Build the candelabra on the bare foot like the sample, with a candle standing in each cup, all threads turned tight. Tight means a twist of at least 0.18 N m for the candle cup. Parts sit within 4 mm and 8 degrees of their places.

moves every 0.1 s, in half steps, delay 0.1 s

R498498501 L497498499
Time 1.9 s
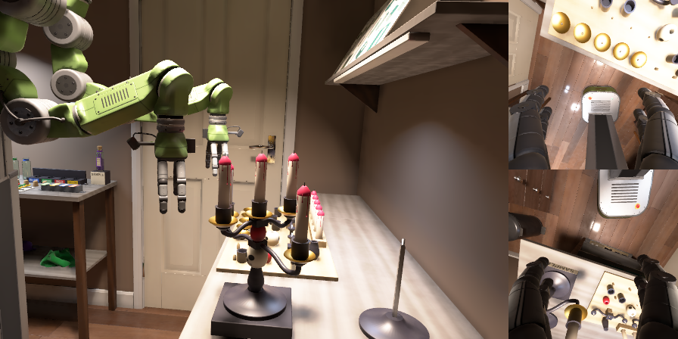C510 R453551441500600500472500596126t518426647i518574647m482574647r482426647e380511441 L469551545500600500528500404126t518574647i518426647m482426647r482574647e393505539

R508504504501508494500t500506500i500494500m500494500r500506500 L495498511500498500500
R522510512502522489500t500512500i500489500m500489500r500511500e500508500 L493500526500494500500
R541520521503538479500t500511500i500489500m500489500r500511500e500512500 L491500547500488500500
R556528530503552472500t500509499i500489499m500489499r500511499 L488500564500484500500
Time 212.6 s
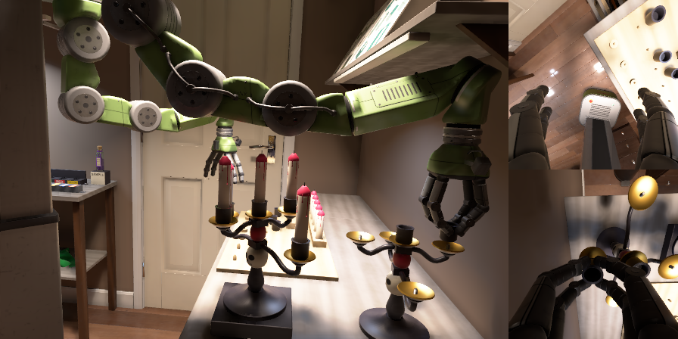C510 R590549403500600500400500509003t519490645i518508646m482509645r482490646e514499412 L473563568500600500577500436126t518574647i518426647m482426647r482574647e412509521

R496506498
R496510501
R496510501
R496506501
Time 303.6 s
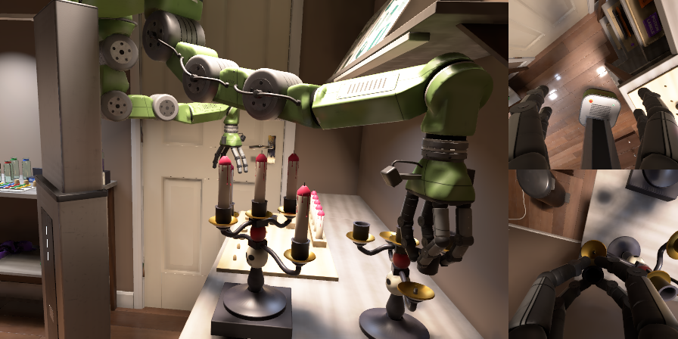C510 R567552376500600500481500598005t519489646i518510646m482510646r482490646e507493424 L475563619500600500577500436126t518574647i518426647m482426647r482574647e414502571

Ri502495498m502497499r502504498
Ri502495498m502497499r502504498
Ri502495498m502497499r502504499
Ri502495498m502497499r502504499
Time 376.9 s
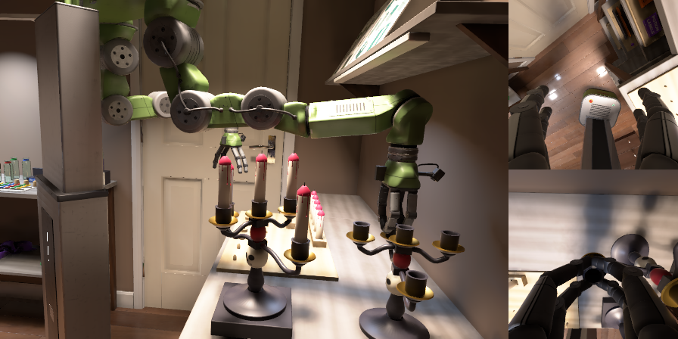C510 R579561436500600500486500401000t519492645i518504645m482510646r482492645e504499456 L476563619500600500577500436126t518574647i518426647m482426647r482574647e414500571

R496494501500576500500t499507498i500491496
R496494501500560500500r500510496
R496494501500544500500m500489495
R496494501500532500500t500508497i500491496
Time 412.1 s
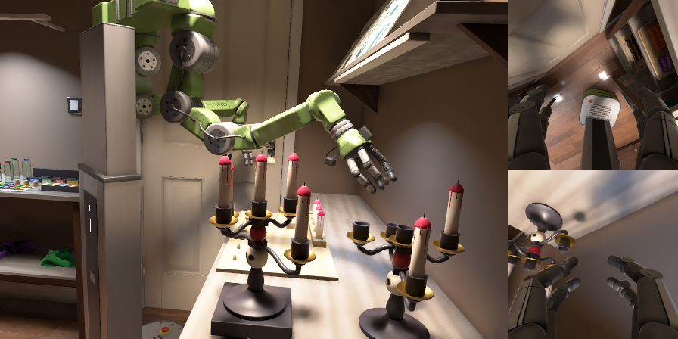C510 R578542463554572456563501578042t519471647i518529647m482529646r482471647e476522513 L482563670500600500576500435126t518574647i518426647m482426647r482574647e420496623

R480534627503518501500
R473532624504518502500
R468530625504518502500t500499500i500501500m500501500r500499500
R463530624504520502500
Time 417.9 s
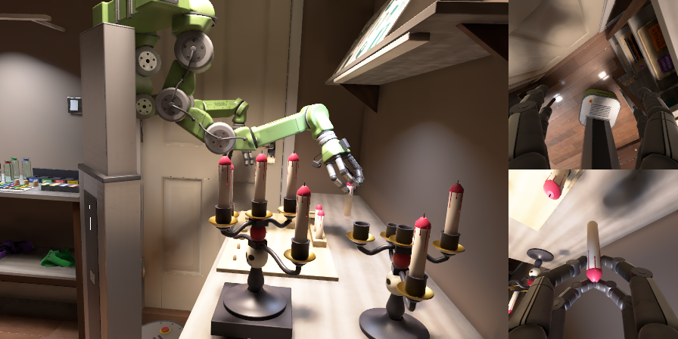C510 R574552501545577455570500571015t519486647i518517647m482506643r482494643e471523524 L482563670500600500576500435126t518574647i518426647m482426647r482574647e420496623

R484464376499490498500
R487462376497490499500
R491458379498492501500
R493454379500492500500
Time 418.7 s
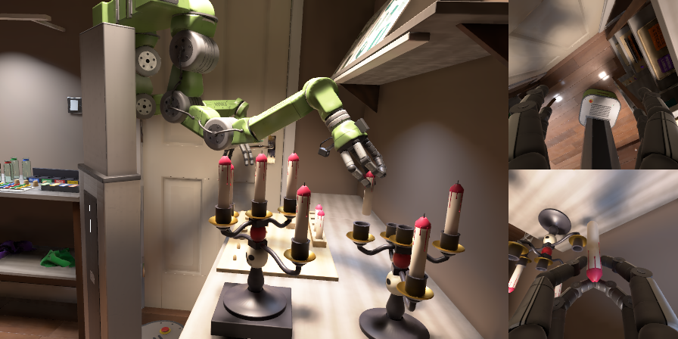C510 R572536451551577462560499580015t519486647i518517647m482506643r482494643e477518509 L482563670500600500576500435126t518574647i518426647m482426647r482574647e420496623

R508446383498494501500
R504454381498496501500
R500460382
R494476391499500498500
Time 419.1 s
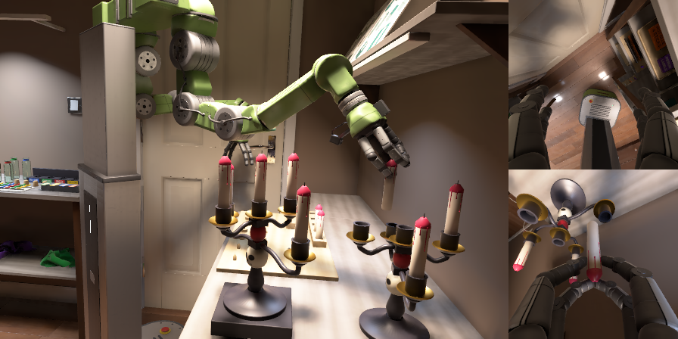C510 R574527430553577464556500583015t519486647i518517647m482506643r482494643e487509494 L482563670500600500576500435126t518574647i518426647m482426647r482574647e420496623

R490492403499502498500
R488506428499504498500
R488508453
R491508480500504500500
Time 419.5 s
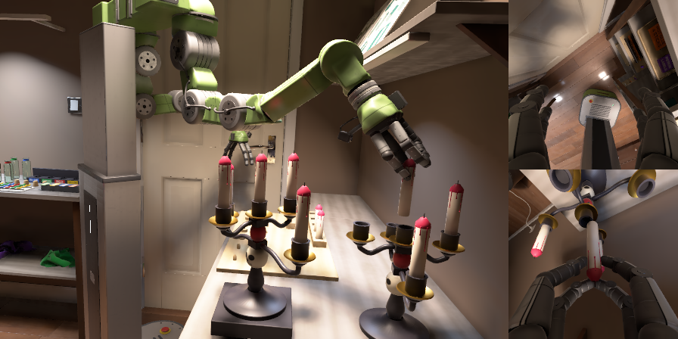C510 R573523408553577464556499583015t519486647i518517647m482506643r482494643e490502482 L482563669500600500576500435126t518574647i518426647m482426647r482574647e420496623

hold
hold
hold
hold
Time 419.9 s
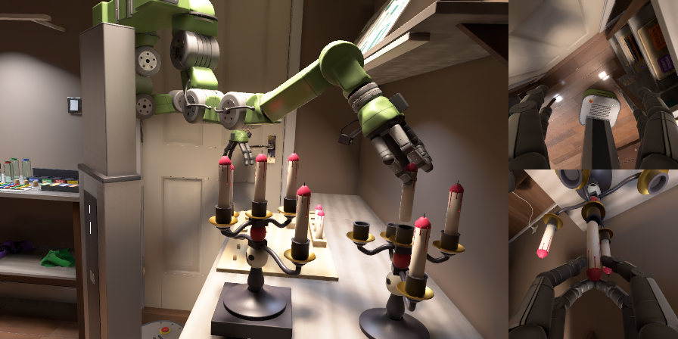C510 R572524404552577463558500582015t519486647i518517647m482506643r482494643e490502480 L482563670500600500576500435126t518574647i518426647m482426647r482574647e420496623

hold
R496498501
Re503520498
hold
hold
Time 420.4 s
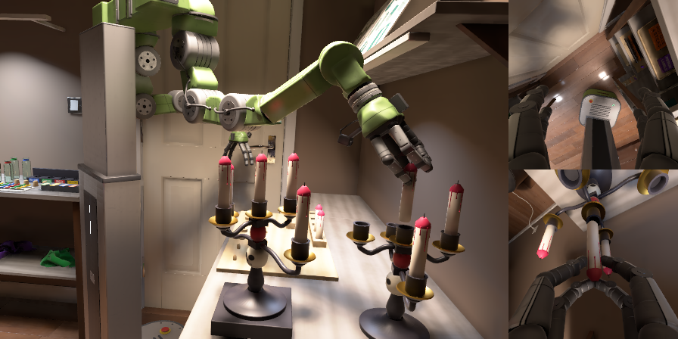C510 R572525404552577463558500582015t519486647i518517647m482506643r482494643e490503480 L482563670500600500576500435126t518574647i518426647m482426647r482574647e420496623

hold
Re502510499
hold
hold
hold
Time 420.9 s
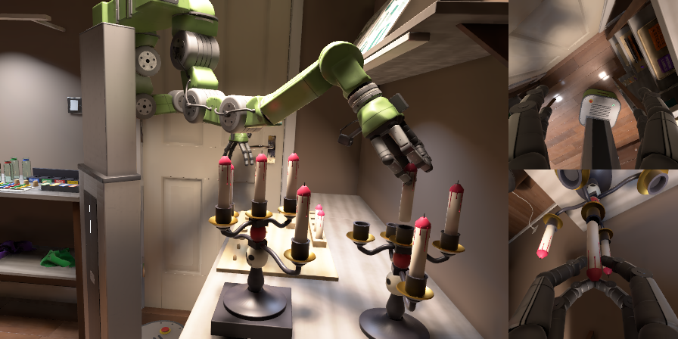C510 R572525404552577463558500582015t519486647i518517647m482506643r482494643e490504480 L482563670500600500576500435126t518574647i518426647m482426647r482574647e420496623

R498504501
R500508500502500499500
R500512500
R499510498501500497500
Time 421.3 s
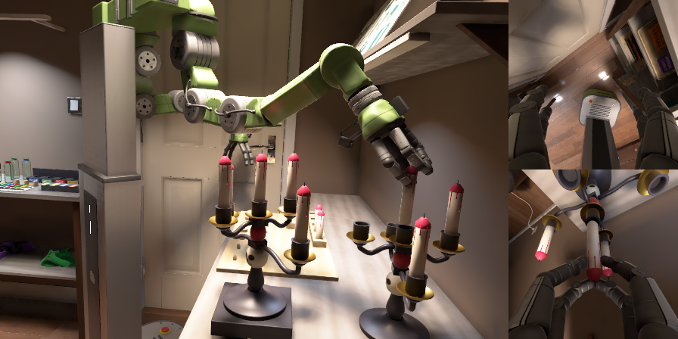C510 R573526404553577464558499582015t519486647i518517647m482506643r482494643e491504480 L482563670500600500576500435126t518574647i518426647m482426647r482574647e420496623

R497512499
R496514501
R496516501
R497518502t500509497i500485495m500495498r500505498
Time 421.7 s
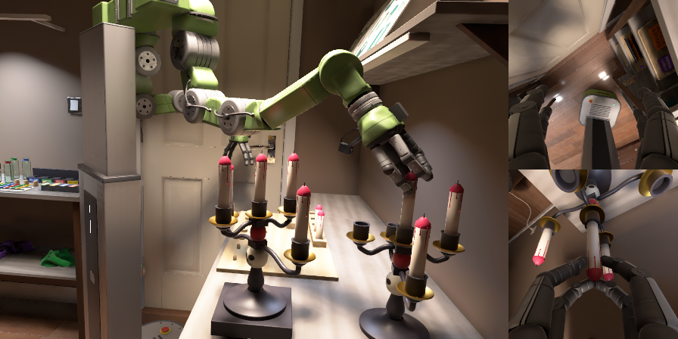C510 R573529404553577464558498582015t519486647i518517647m482506643r482494643e490505480 L482563670500600500576500435126t518574647i518426647m482426647r482574647e420496623

R498514501t500503499i500495498m500498499r500502499
R497508499t500499500i500501500m500501500r500499500
R497502499m500501500r500499500
Rt500498500i500502500m500502500r500498500
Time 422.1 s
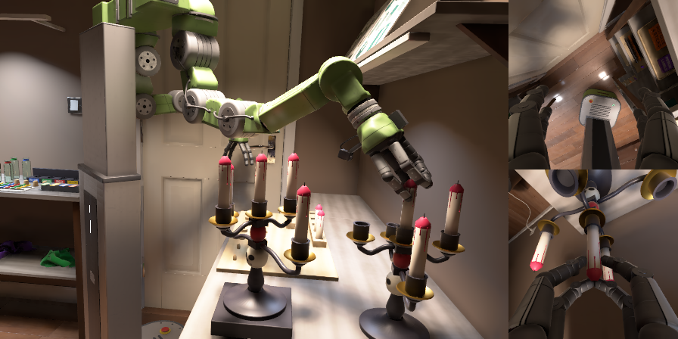C510 R573532404553576464558498582018t519484647i518519647m482507643r482493643e490507481 L482563670500600500576500435126t518574647i518426647m482426647r482574647e420496623

Rt500498500i500502500m500502500r500498500
Rt500494500i500505500m500508501r500492501
Rt500490499i500510499m500515502r500485502
Ri500507500m500515503r500485503
Rt500495500i500504500m500512502r500488502
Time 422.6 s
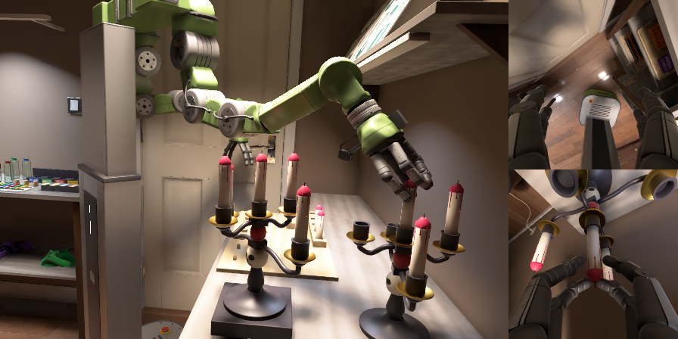C510 R573532404553577464558498582029t519478647i518524647m482514644r482486644e490507481 L482563670500600500576500435126t518574647i518426647m482426647r482574647e420496623

hold
hold
R484478508m500502500r500498500
R472462519500502500500
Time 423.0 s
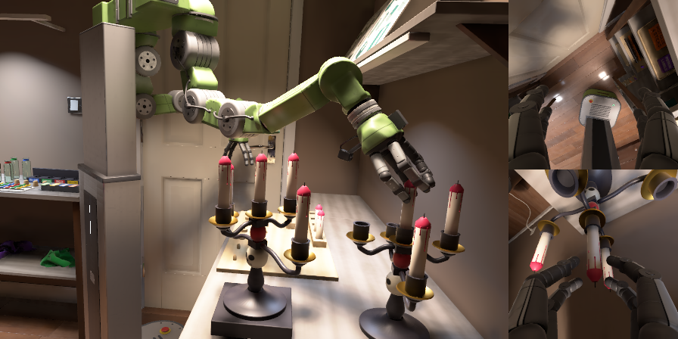C510 R573532404553577464558498582038t519473647i518528647m482526646r482474646e490507481 L482563670500600500576500435126t518574647i518426647m482426647r482574647e420496623

R466452532500504500500
R468456546500508500500t500499500m500501500r500499500
R480470574500512500500
R493488601500516500500t500498500i500501500m500501500r500498500
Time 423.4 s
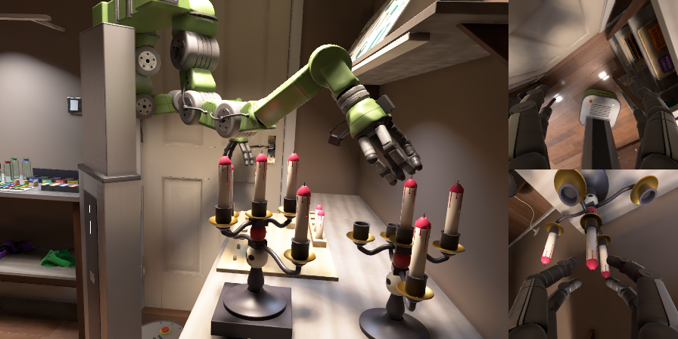C510 R567524410552576462560499580038t519473647i518528647m482527646r482473646e486508485 L482563670500600500576500435126t518574647i518426647m482426647r482574647e420496623

R506504619501520502500t500499500m500501500
R511512628501520502500t500499500m500502500
R512520629501520502500
R509524629500520500500t500499500i500501500r500499500
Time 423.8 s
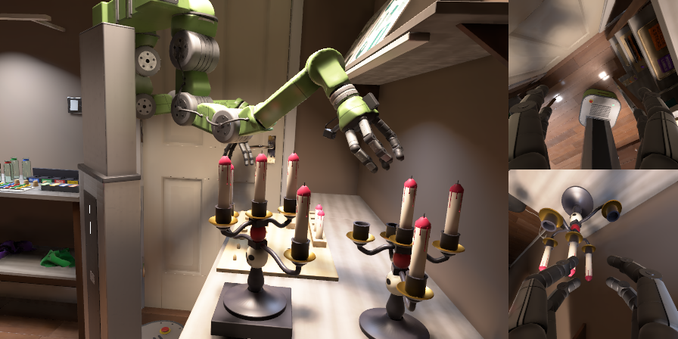C510 R568524432547576456570499572041t519472647i518528647m482528646r482472646e484513499 L482563670500600500576500435126t518574647i518426647m482426647r482574647e420496623

R503528626500522500500
R497534625500522500500i500501500
R492540624500520500500
R489544623501520502500t500499500i500501500m500501500r500499500
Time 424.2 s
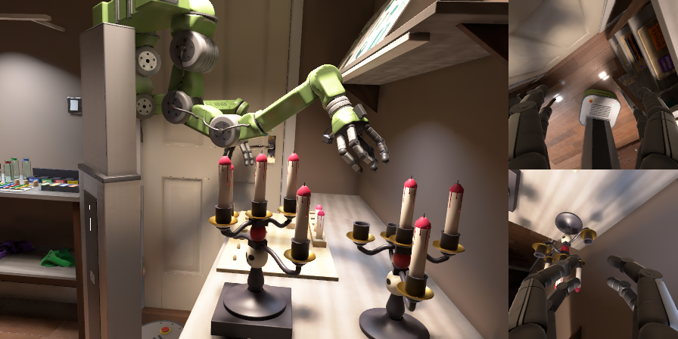C510 R569530457539576449580499560042t519471647i518529647m482529646r482471646e479517513 L482563670500600500576500435126t518574647i518426647m482426647r482574647e420496623

R484546619503520501500
R480550617503520501500
R474554616500520500500
R471554614500520500500i500501500
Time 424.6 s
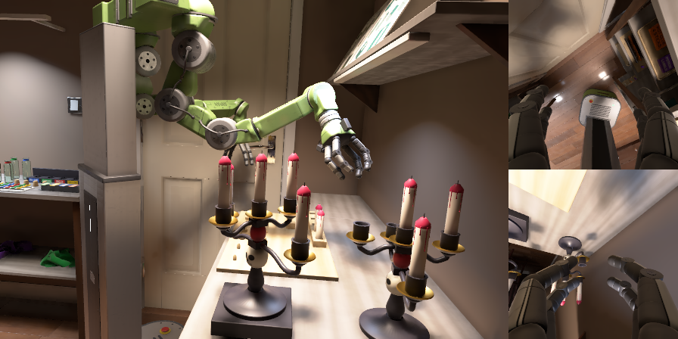C510 R566538479533576444587499550044t519470647i518530647m482530646r482470646e474520521 L482563670500600500576500435126t518574647i518426647m482426647r482574647e420496623

R469556612501520502500
R468558611501522502500
R470562609501522502500
R471564604501520502500t500499500m500501500r500499500
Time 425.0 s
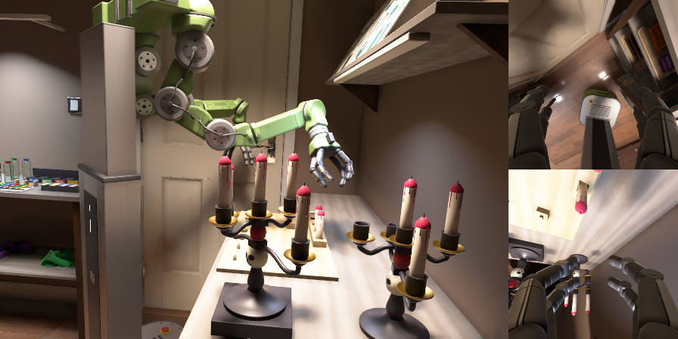C510 R560549502524576440593500537044t519470647i518530647m482530646r482470646e472521527 L481563670500600500576500435126t518574647i518426647m482426647r482574647e420496623

R473560593503518501500
R476556576503516501500
R484548552503514501500
R490540528501510502500
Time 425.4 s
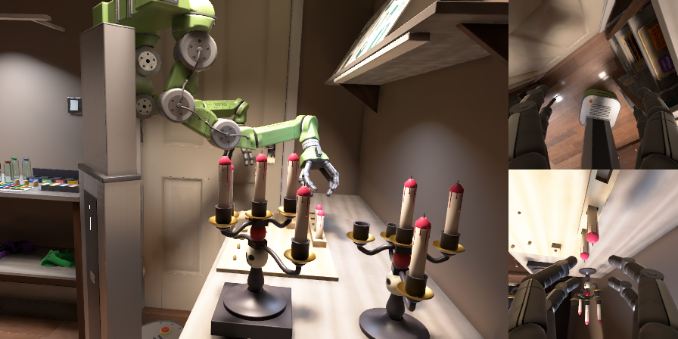C510 R555562522515576437597500524045t519469647i518530647m482531646r482469646e474521532 L482563670500600500576500435126t518574647i518426647m482426647r482574647e420496623

R495522511
hold
R500500500502500499500
R499498498
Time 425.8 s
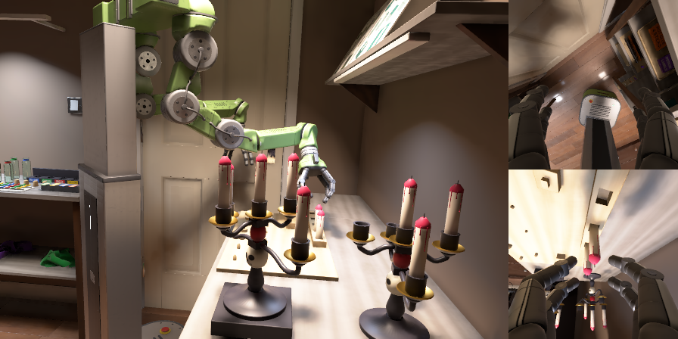C510 R553569527511576436598501518045t519469647i518530647m482531646r482469646e476521534 L482563670500600500576500435126t518574647i518426647m482426647r482574647e420496623

hold
hold
hold
hold
R501518487t500502499i500498499m500499500r500501500
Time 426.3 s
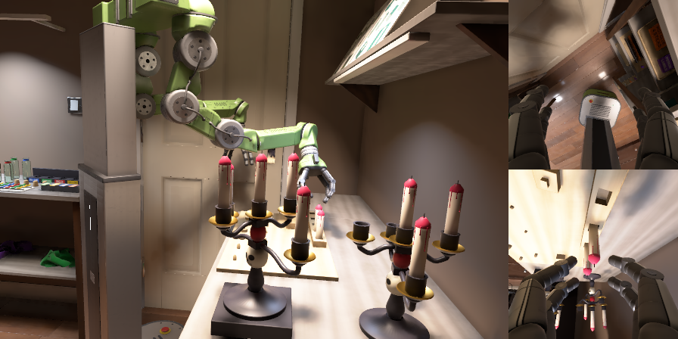C510 R553568527511577437598500518045t519469647i518530647m482531646r482469646e476521534 L482563670500600500576500435126t518574647i518426647m482426647r482574647e420496623

R505536475t500505499i500492498m500493499r500507499
R507544471t500502500i500497500m500498500r500502500
R505536475t500506500i500494500m500494500r500506500
R500522486t500511501i500491501m500491501r500509501
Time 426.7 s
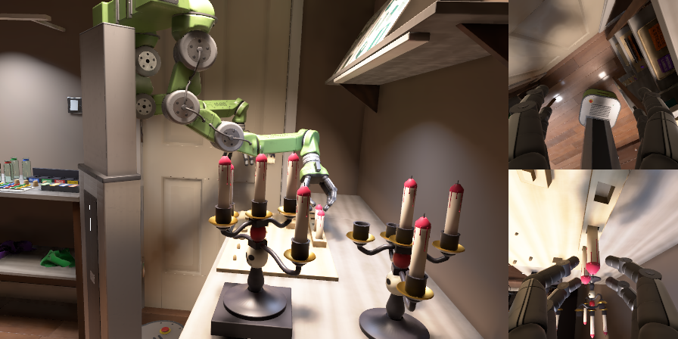C510 R554575523511577437598500517038t519472646i518526646m482527646r482473646e476523533 L482563670500600500576500435126t518574647i518426647m482426647r482574647e420496623

R498508494t500511500i500489500m500489500r500511500
R497500499t500512500i500489500m500488500r500512500
Rt500506500i500495500m500495500r500505500e497510499
Rt499500500i500501500m500495500r500505500
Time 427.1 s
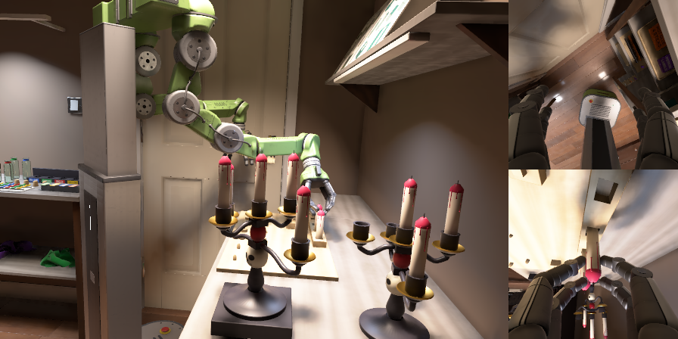C510 R555577522511577437598500518017t519484647i518517647m482516647r482484647e476524533 L482563670500600500576500435126t518574647i518426647m482426647r482574647e420496623

Rt500503498i500495498m500498499r500502499
Rt500508497i500488496m500492497r500508497
Rt500513495i500482493m500487494r500513494
Rt500513495i500481492m500486494r500514494
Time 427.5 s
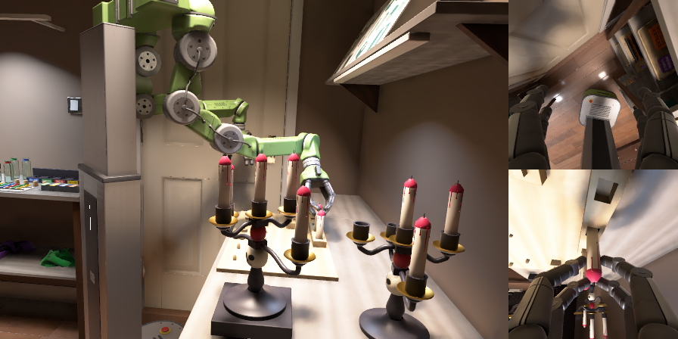C510 R555577522511577437598500518016t519485647i518517647m482510645r482490645e476524532 L482563670500600500576500435126t518574647i518426647m482426647r482574647e420496623

Rt500513495
Rr500507497
Rm500493497
R499496498
R499480498
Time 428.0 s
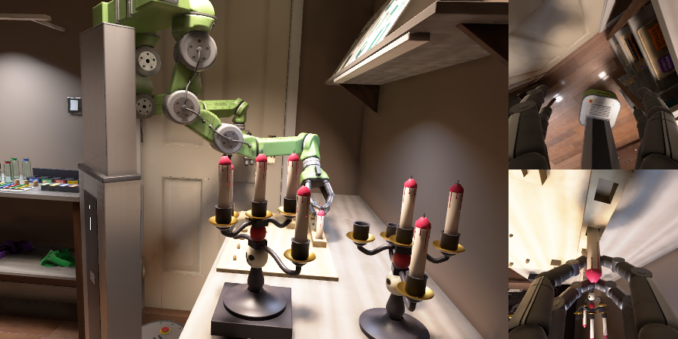C510 R555577522511577437598500518015t518485647i518516647m482506643r482494643e476524532 L482563670500600500576500435126t518574647i518426647m482426647r482574647e420496623

R499460498
R500440493
R503426483
R508406473
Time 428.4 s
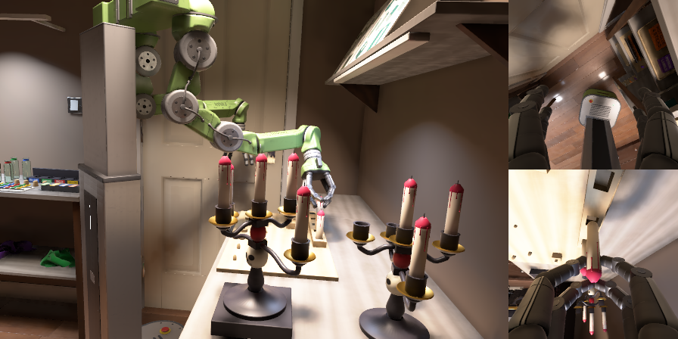C510 R555569521511577437598500518015t518485647i518516647m482506643r482494643e476523532 L482563670500600500576500435126t518574647i518426647m482426647r482574647e420496623

R511390463e517478496 Le501498502
R510388447
R508398430
R501424405
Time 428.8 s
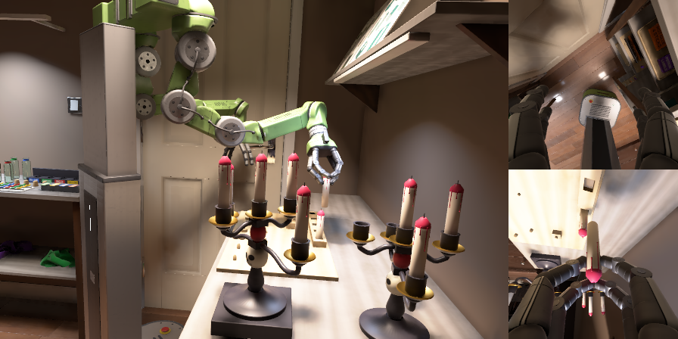C510 R557548512512577437598500518015t518485647i518516647m482506643r482494643e478518531 L482563670500600500576500435126t518574647i518426647m482426647r482574647e420496623

R494452388
R487478376
R483488374
R480488374
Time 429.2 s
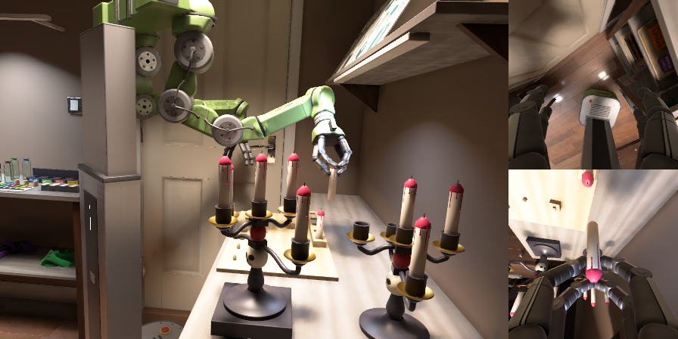C510 R557539489511577437598500518015t518485647i518516647m482506643r482494643e478517525 L482563670500600500576500435126t518574647i518426647m482426647r482574647e420496623

R477480376
R473468378
R471458382
R473450385
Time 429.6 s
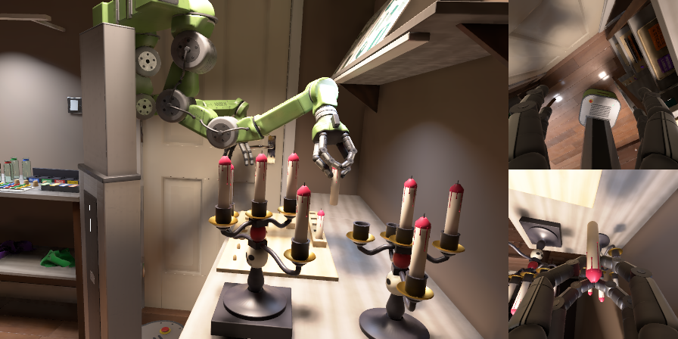C510 R552534464511577437598500518015t518485647i518516647m482506643r482494643e476518518 L482563670500600500576500435126t518574647i518426647m482426647r482574647e420496623

R475450384
R483458381
R489468377
R500480375
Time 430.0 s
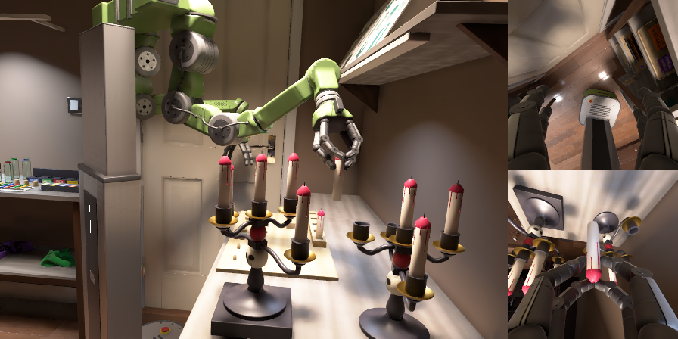C510 R548525440511577437598500518015t518485647i518516647m482506643r482494643e480515510 L482563670500600500576500435126t518574647i518426647m482426647r482574647e420496623

R508490376
R513498390
R514502406
R512506429
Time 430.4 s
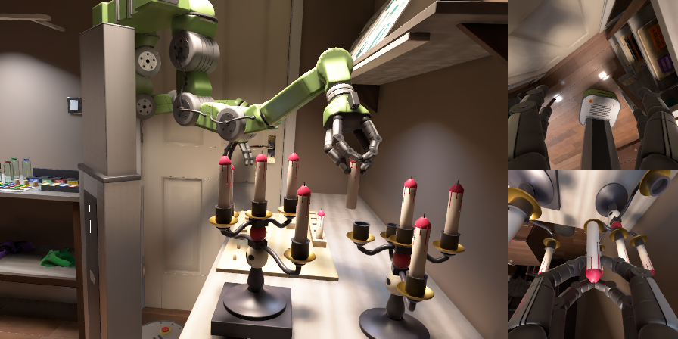C510 R550524416511577437598501517015t518485647i518516647m482506643r482494643e487510497 L482563669500600500576500435126t518574647i518426647m482426647r482574647e420496623

R511504452
R506502477
hold
hold
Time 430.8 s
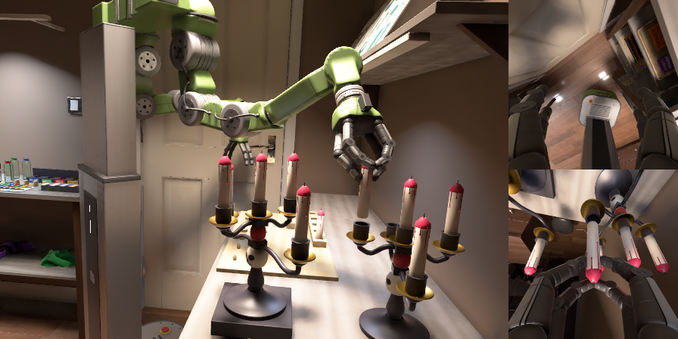C510 R552525407511577437598500517015t518485647i518516647m482506643r482494643e490508491 L482563670500600500576500435126t518574647i518426647m482426647r482574647e420496623

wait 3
Ri499482493
R497498499
hold
hold
R497506502502500499500
